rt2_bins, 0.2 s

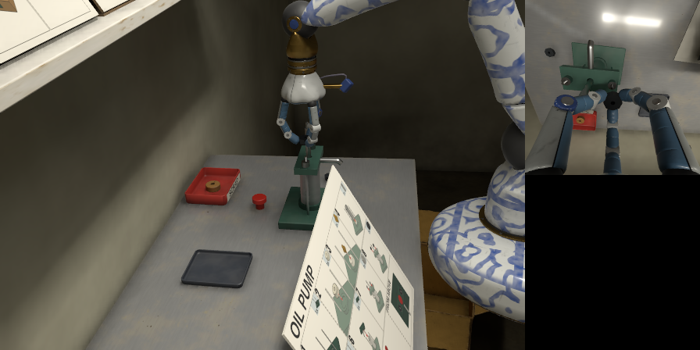R 507 18 218, 0 1 -100, 23 97 1, 21, tips 0 -18 146, 16 10 146, -17 10 146. Base. Camera 116 1060 721, 38 -80 -47, -92 -40 -8

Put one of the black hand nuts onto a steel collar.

0 128 127 127 128 128 128 243 128 128 128 128 128 128 128 128 128 128 128 128
